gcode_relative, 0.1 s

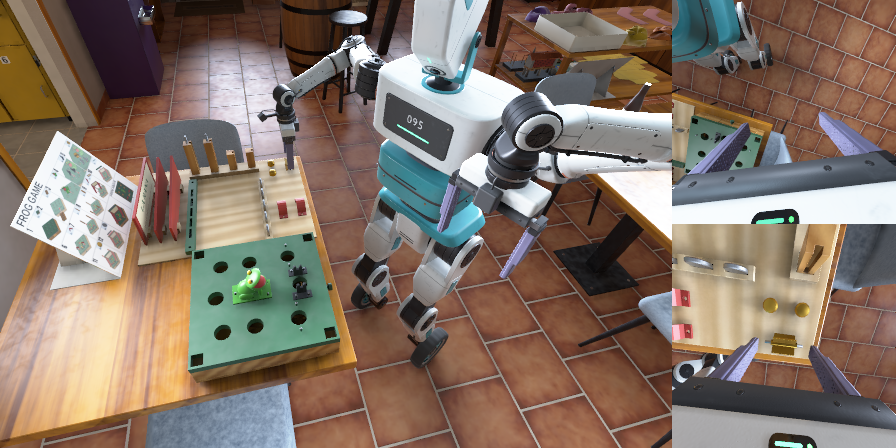R 161 -542 54, 0 0 -100, -47 -88 0, 94. L 319 304 418, 0 0 -100, 0 100 0, 128. Base. Camera 807 465 939, -46 -51 -73, -76 65 2

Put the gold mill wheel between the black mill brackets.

T1 G91 G1 X-0.6 Y0.1 Z-8.6
